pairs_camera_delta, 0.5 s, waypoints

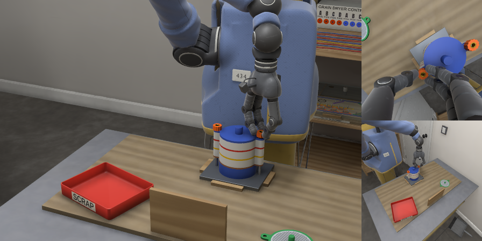R 228 25 1655, 0 92 40, -50 -35 79, 14, tips 0 -19 177, 15 18 177, -15 17 178. Base. Camera 874, -1 -91 -41

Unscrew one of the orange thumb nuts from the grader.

position x=+1 y=-2 z=+3 rotation rx=+0.0 ry=-52.2 rz=-23.1 grip=-14 thumb thumb_x=+0 thumb_y=+16 thumb_z=-7 index index_x=+0 index_y=-9 index_z=-3 middle middle_x=+0 middle_y=-10 middle_z=-4 | base forward=+0 left=+0 turn_left=+0.0
